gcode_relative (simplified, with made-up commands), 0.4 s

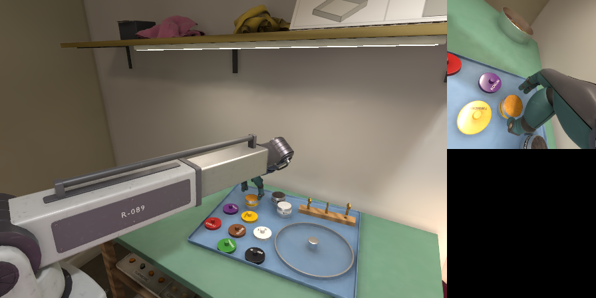R 691 -270 68, 0 0 -100, 59 81 0, 64, tips 15 8 122, 24 87 123, 7 88 123, -8 31 78, -18 32 71. Base. Camera -137 -440 586, 88 29 -38, 31 -95 -3

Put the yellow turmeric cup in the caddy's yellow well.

G91 G1 X0.1 Y1.6 Z0.2 A0.0 B0.0 C0.0 S64.7
